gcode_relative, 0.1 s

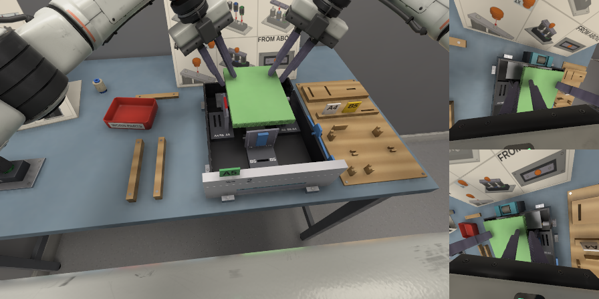R 602 -199 110, -1 40 -91, -33 -86 -38, 25. L 601 -57 112, 0 -39 -92, 35 -86 37, 26. Base. Head -6 56. Camera 141 -7 446, 56 -5 -83, -10 -100 0

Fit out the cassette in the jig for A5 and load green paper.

T1 G91 G1 X0.0 Y0.0 Z-4.0 A0.0 B0.0 C0.0 S23.7
T2 G91 G1 X0.1 Y0.0 Z-5.0 A0.1 B0.5 C0.0 S24.3
